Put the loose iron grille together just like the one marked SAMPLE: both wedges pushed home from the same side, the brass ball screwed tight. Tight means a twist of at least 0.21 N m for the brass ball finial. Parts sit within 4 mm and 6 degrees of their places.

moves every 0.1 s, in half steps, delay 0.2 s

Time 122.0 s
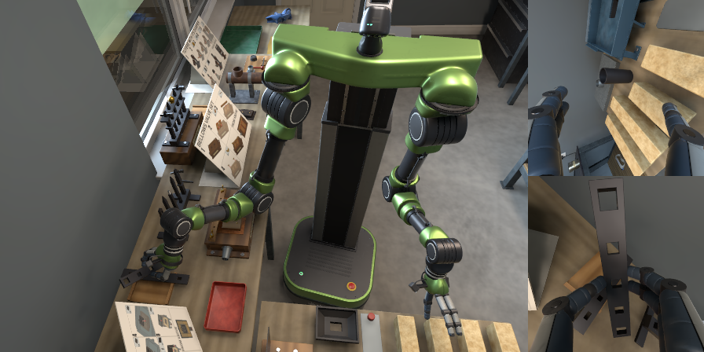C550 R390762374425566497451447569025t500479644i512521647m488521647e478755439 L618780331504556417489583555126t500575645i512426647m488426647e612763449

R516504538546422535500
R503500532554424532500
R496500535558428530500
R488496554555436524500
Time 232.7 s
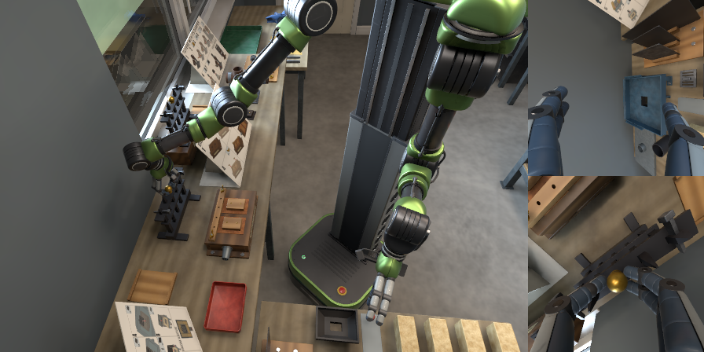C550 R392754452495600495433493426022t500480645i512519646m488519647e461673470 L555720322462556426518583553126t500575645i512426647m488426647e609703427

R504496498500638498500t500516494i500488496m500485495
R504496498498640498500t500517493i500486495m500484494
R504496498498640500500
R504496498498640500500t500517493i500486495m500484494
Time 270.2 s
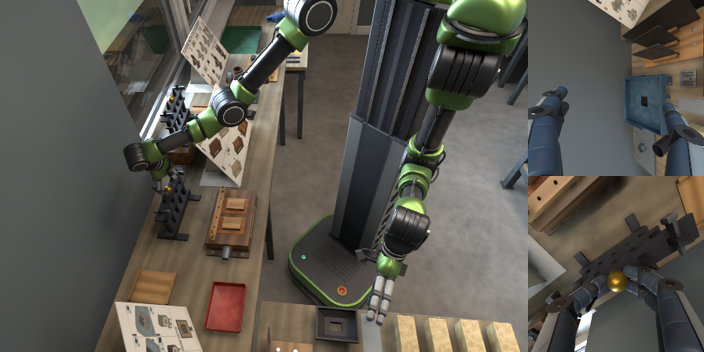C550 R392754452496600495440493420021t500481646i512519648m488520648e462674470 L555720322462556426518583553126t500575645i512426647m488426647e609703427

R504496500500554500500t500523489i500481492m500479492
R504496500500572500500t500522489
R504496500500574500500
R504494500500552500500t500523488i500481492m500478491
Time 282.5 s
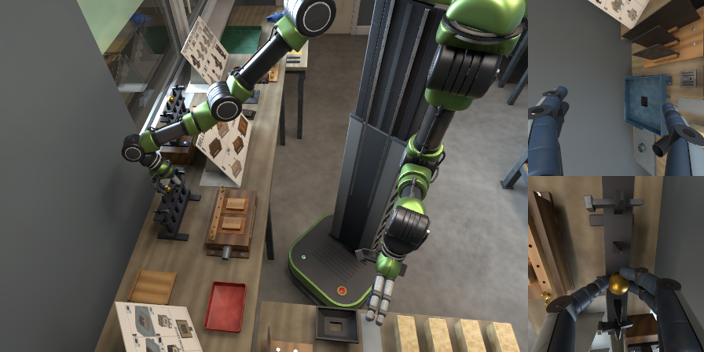C550 R392755450493600500400493507016t500484644i512514645m488520647e458671475 L555720322462556426518583553126t500575645i512426647m488426647e609703428

hold
hold
hold
hold
Ri500482491m500469485
hold
hold
hold
hold
hold
hold
hold
hold
hold
hold
hold
hold
hold
hold
hold
Rt500528486m500468484
hold
hold
hold
hold
hold
hold
hold
hold
hold
hold
hold
hold
hold
hold
hold
hold
hold
hold
hold
Rt500527486m500468482
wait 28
Rt500527487m500467482
hold
hold
hold
hold
hold
hold
hold
hold
hold
hold
hold
hold
hold
hold
hold
hold
hold
hold
hold
R505494506502510502500
R504494504502520502500
R504494504500528502500
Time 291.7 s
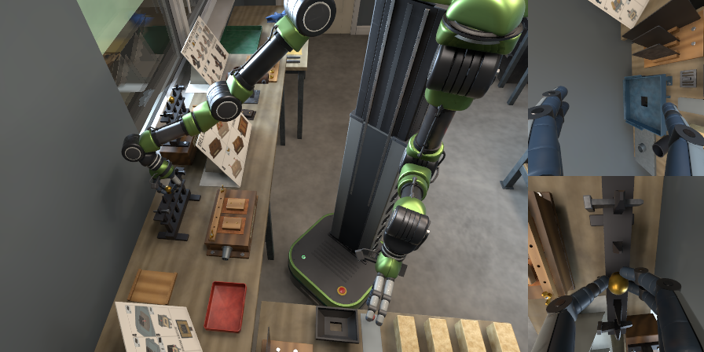C550 R392755450494600500400494507016t500483644i512514645m488520646e458671475 L555720322462556426518583553126t500575645i512426647m488426647e609703428

R504492504500528500500
R505492506500520500500i500485493
R505492506500512500500
hold
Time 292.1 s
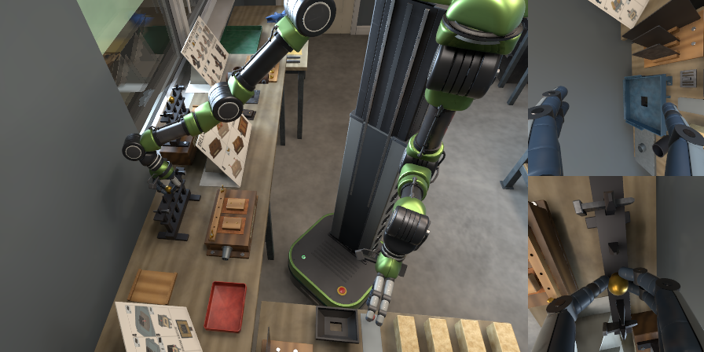C550 R392755450493600501402493520016t500483644i512512644m488520646e459673476 L555720322462556426518583553126t500575645i512426647m488426647e609703428

hold
hold
R505492506500500502500t500514495i500493497m500481493
R505492506500498502500t500500499i500499500m500499500
R505492506500496500500t500499500i500502500m500501500
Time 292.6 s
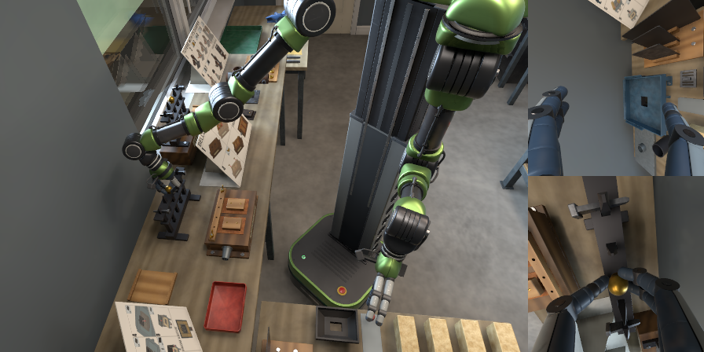C550 R392755450494600502403493524015t500483644i512511644m488520646e459673476 L555720322462556426518583553126t500575645i512426647m488426647e609703428

R505494508500496500500t500498500i500503500m500502500
R505496506500494500500t500498500i500504500m500503500
Ri500502499
R502496504500496502500t500498500
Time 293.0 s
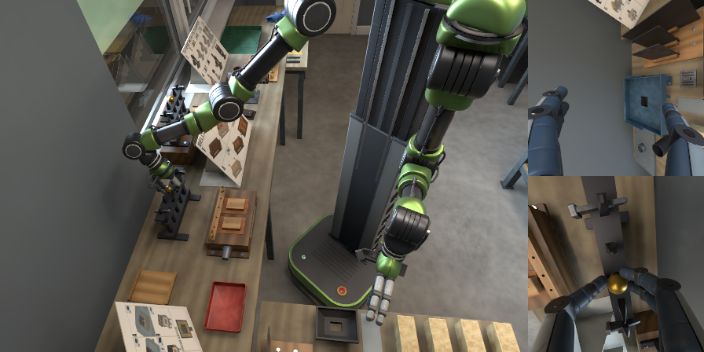C550 R392754450493600501402493521021t500480645i512514645m488522647e459673476 L555720322462556426518583553126t500575645i512426647m488426647e609703428

R502494502499498506500t500499499m500500499
R504486502496498515500
R508478501493498525500m500499500
R510468503488498536500
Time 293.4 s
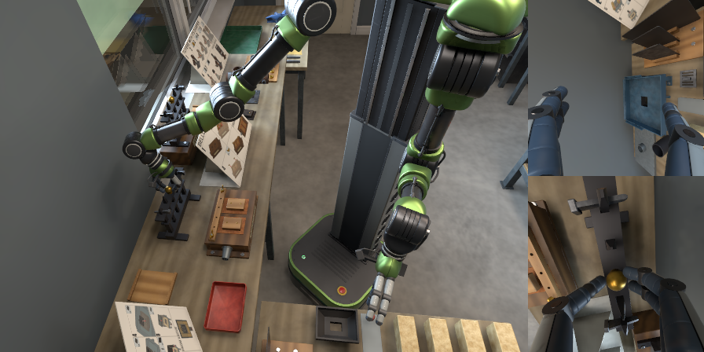C550 R392754451492600501402492519026t500478645i512518645m488524647e460674476 L555720323462556426518583553126t500575645i512426647m488426647e609703428

R513458505485498544500t500500501i500503500
R521450506481498548500t500499501i500505501
R531444509481498550500t500498501i500506502
R548440515483498546500t500498501
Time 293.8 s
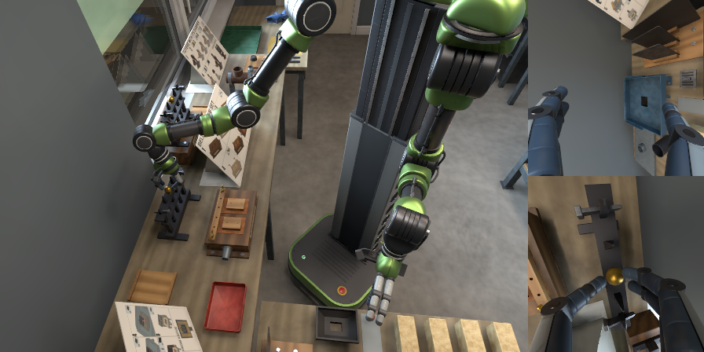C550 R393749451473596494405475519025t500478644i512517645m488523647e474687480 L555720323462556426518583553126t500575645i512426647m488426647e609703427

R565440521485498544500
R579446525486498540500
R588454529488498538500i500501500m500501500
R590464528490498533500
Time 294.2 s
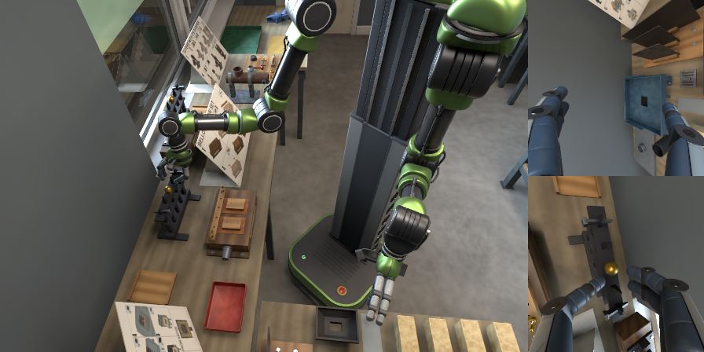C550 R399739453448584484415451522030t500476645i512523646m488523647e496698487 L555720322462556426518583553126t500575645i512426647m488426647e609703427

R583474525489498527500
R564484519492498521500
R544490513496500515500
R523496508
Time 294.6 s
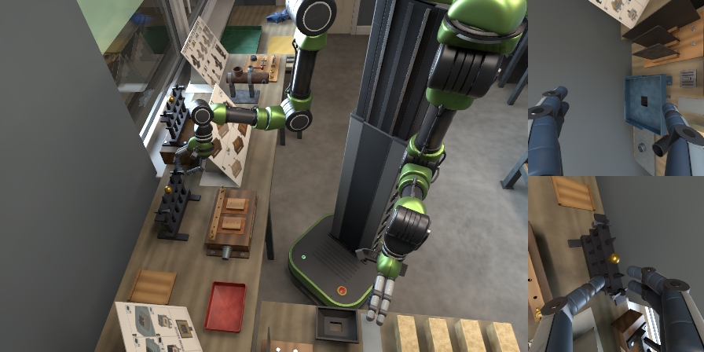C550 R414732458432570478427437525031t500475645i512523646m488524647e520704493 L555720323462556426518583553126t500575645i512426647m488426647e609703427

hold
hold
hold
hold
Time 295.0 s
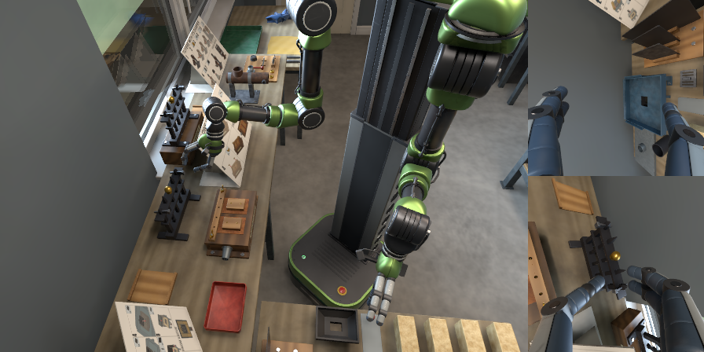C550 R419730459428565477431433526031t500475645i512523646m488524647e529704495 L555720322462556426518583553126t500575645i512426647m488426647e609703427

hold
hold
R502500502
R500504502
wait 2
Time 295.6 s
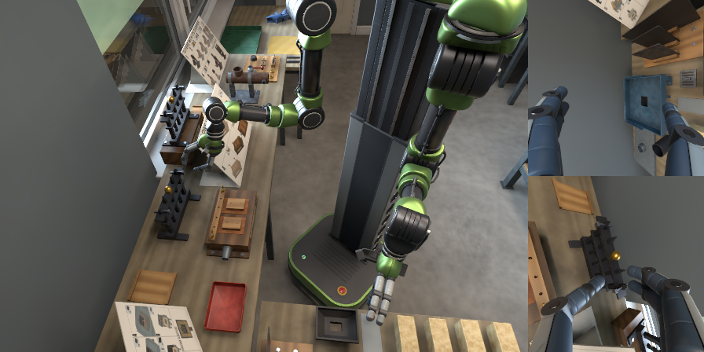C550 R419730459428565477431433526031t500475645i512523646m488524647e529704495 L555720322462556426518583553126t500575645i512426647m488426647e609703427

R502498502
hold
hold
R502504504494508499500t500505500i500495500m500495500
R500510504488518497500
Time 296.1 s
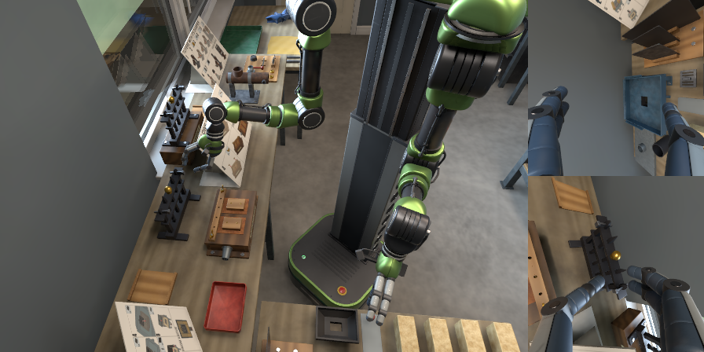C550 R419731460428565477431433526031t500475645i512523646m488524647e529704495 L555720322462556426518583553126t500575645i512426647m488426647e609703427

R499522508477538494500t500505500m500495500
R499532512467554494500t500503499m500498499
R498542516459570490500t500510497i500493498m500492498
R498548516453578489500t500503499i500498499m500497499
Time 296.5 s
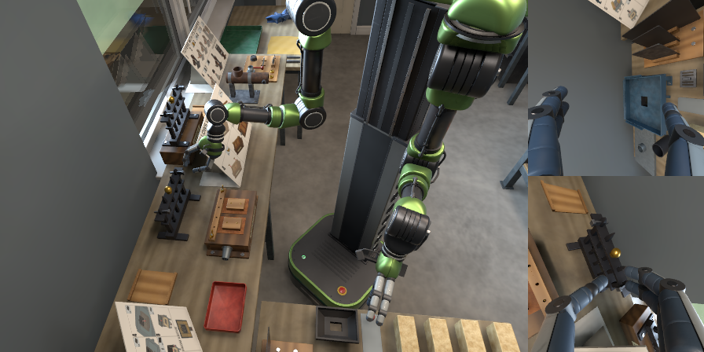C550 R418734460426565482434437542022t500480645i512519646m488519647e530704495 L555720322462556426518583553126t500575645i512426647m488426647e609703427

R498550516451582489500t500508497i500494498m500493498
R496550517451582489500t500496502i500502501m500502501
R496550519451584489500
R494548517451582489500
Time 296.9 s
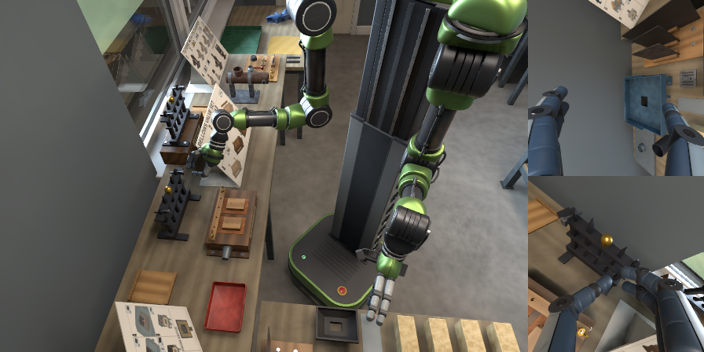C550 R417742463426567499461459582010t500487643i512515645m488514645e535704496 L555720322462556426518583553126t500575645i512426647m488426647e609703427

R494548515457572491500i500501501
R489546513465558492500
R485542512477540494500
R481536508486522498500
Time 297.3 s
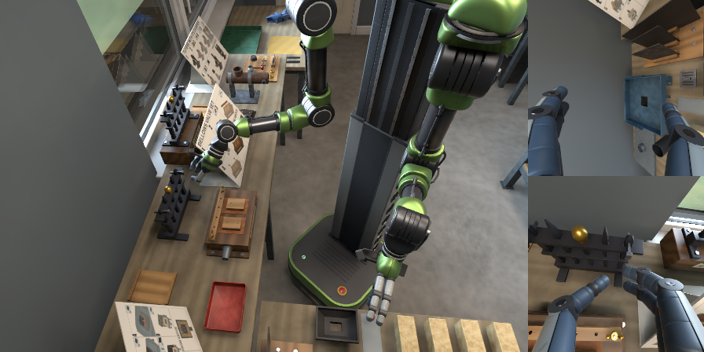C550 R416751466434574513504486599018t500482646i512517646m488517646e537703497 L555720322462556426518583553126t500575645i512426647m488426647e609703427

R483526506494510501500
R489516505
hold
R500502502
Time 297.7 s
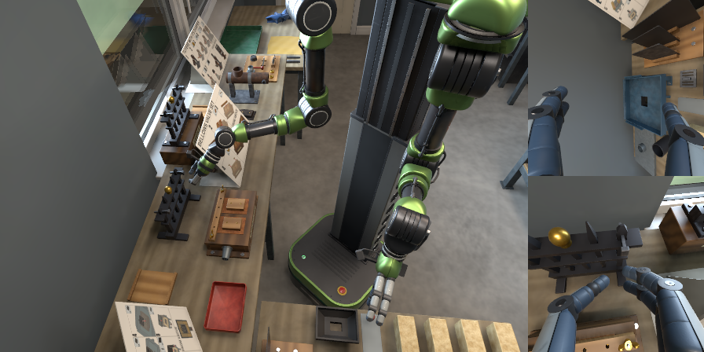C550 R413758468437576515518494598018t500482646i512517647m488517646e535704496 L555720322462556426518583553126t500575645i512426647m488426647e609703427

hold
hold
R500498500
hold
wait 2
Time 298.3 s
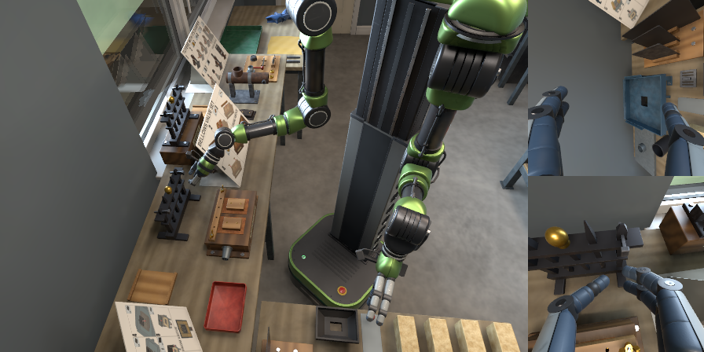C550 R412758468437576516518494598018t500482646i512517647m488517646e534704496 L555720322462556426518583553126t500575645i512426647m488426647e609703427

R498498502
R494498503
R488498503
R484498504
R483500506
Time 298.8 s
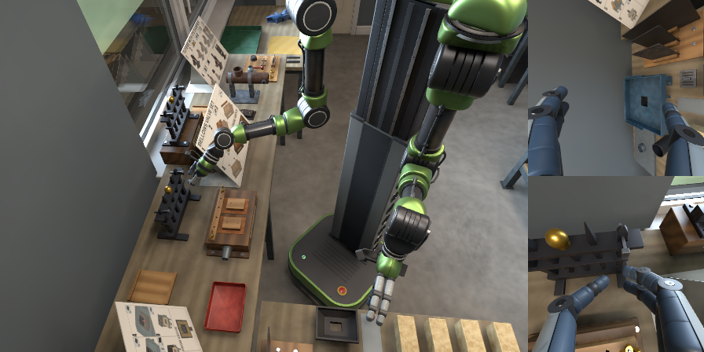C550 R412758468437576516518494598018t500482646i512517647m488517646e533704496 L555720322462556426518583553126t500575645i512426647m488426647e609703427

R483500506
R482498504
R484498504
R486498504
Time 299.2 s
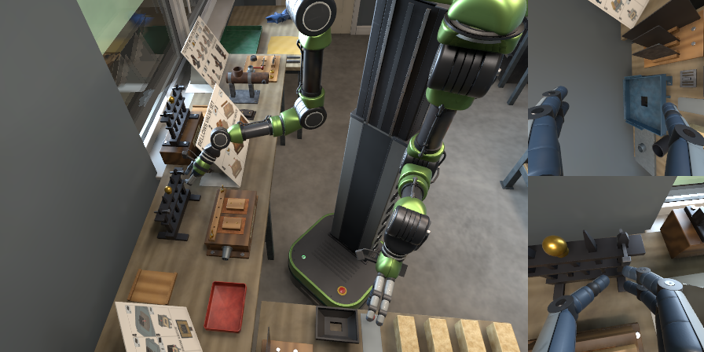C550 R408758469437576516518494598018t500482646i512517647m488517646e530704495 L555720322462556426518583553126t500575645i512426647m488426647e609703427

R486500504
R488498503
R490498503
hold
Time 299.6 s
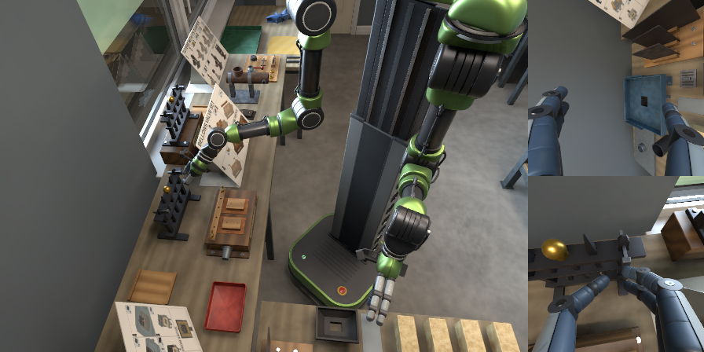C550 R406758469437576516518494598017t500482646i512516646m488517646e528704495 L555720322462556426518583553126t500575645i512426647m488426647e609703427

Ri500502501
R500498502
R508498501i500503501
R520498498
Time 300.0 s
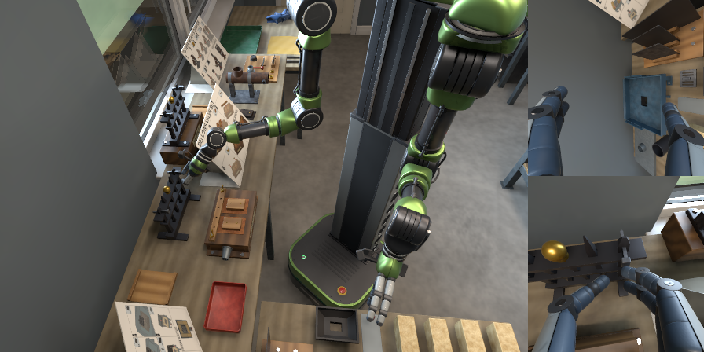C550 R405758469437576516518494598017t500482646i512515646m488517646e527704495 L555720322462556426518583553126t500575645i512426647m488426647e609703427

R531498493i500503501
R538496476i500501500
R535494456i500499500
R520494423
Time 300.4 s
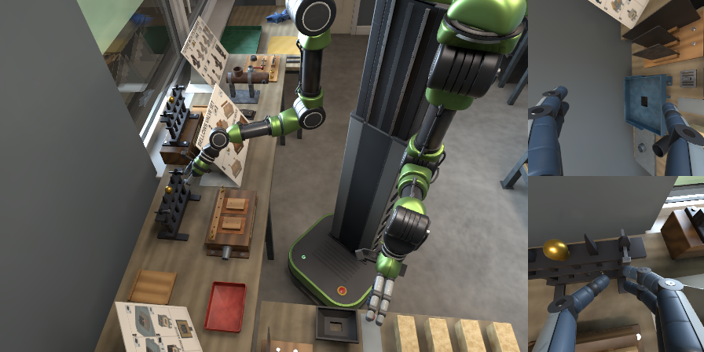C550 R409758468437576516518494598018t500482646i512518647m488517646e530704495 L555720322462556426518583553126t500575645i512426647m488426647e609703427

R505498397
R493500378
R486500373
R486500371
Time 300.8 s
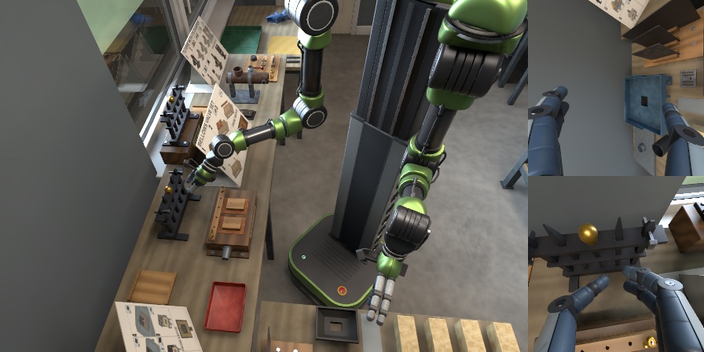C550 R412758454437576516518494598018t500482646i512517647m488517646e530704496 L555720322462556426518583553126t500575645i512426647m488426647e609703427

R486498375
R486498391
R484500411
R483500439
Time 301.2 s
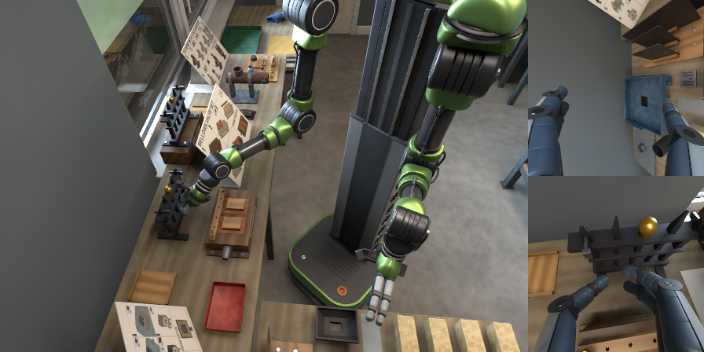C550 R409758431437576516518494598018t500482646i512517647m488517646e519704490 L555720322462556426518583553126t500575645i512426647m488426647e609703427

R488500463
R492500483
hold
hold
